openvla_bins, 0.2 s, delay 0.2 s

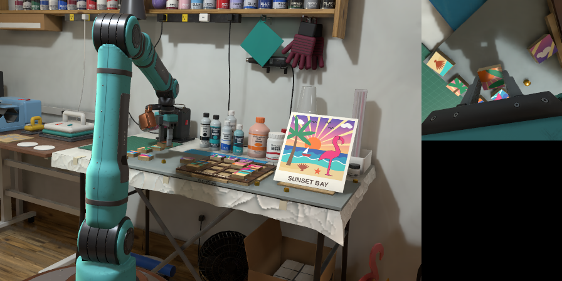R -191 6 1819, -5 98 19, 64 18 -75, 47. Camera 440, 5 -98 -19

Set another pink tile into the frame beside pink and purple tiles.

155 133 113 124 200 142 88
